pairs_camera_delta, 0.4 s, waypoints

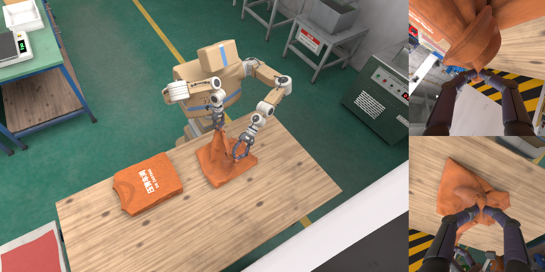R 83 -43 1451, 5 71 70, 65 -56 52, 3, tips 0 -1 145, 0 18 145. L 176 118 1346, -50 86 9, 83 44 33, 0, tips 0 10 145, 0 -6 146. Base. Camera 2178, 1 -55 -83

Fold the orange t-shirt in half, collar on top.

R: position x=+30 y=+6 z=+31 rotation rx=+1.0 ry=+1.3 rz=-0.8 grip=-2 thumb thumb_x=+0 thumb_y=+30 thumb_z=-23 index index_x=+0 index_y=-45 index_z=-29 | L: position x=+31 y=+3 z=+33 rotation rx=+0.0 ry=+0.0 rz=+0.0 thumb thumb_x=+0 thumb_y=-31 thumb_z=-20 index index_x=+0 index_y=+43 index_z=-36
